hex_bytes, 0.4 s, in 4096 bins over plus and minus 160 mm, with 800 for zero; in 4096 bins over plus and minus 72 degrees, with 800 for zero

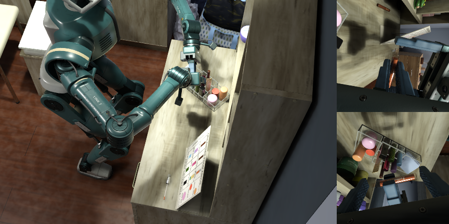R 100 1554 1072, 26 84 48, -97 24 10, 95. L 109 1553 1082, 2 42 -91, -27 -87 -41, 12. Base. Camera 1722, 1 86 52, 100 -1 0

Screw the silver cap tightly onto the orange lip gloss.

808802791800800800146800800800800800800FFF800800800
